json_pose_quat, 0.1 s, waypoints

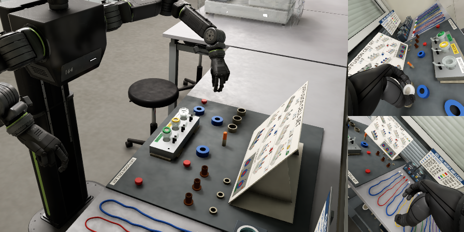R 362 -371 1026, 0 0 -100, 97 26 0, 42, tips 13 12 105, 20 66 105, 5 67 105, -8 33 55, -18 33 50. L 481 359 958, 0 0 -100, -70 71 0, 23, tips 13 -21 104, 21 -55 106, 5 -58 105, -9 -35 47, -18 -35 43. Base. Camera 955 -789 1602, -42 73 -54, 86 51 3
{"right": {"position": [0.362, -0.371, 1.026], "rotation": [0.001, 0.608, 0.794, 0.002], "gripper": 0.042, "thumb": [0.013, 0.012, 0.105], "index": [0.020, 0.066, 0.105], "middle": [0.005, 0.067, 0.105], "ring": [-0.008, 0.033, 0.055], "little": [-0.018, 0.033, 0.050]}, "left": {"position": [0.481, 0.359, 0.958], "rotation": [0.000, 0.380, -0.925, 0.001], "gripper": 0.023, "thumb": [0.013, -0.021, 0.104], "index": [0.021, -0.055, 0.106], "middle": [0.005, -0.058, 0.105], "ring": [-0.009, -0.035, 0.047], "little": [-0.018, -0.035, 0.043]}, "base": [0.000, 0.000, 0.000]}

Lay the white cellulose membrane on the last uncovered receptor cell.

{"right": {"position": [0.363, -0.371, 1.026], "thumb": [0.013, 0.013, 0.105], "middle": [0.005, 0.068, 0.105], "ring": [-0.008, 0.033, 0.054], "little": [-0.017, 0.033, 0.050]}, "left": {"position": [0.483, 0.358, 0.957], "rotation": [0.002, 0.382, -0.924, 0.000], "gripper": 0.008, "thumb": [0.014, -0.029, 0.102], "index": [0.019, -0.050, 0.104], "middle": [0.005, -0.054, 0.104], "ring": [-0.009, -0.036, 0.047]}, "base": [0.007, -0.077, 0.097]}
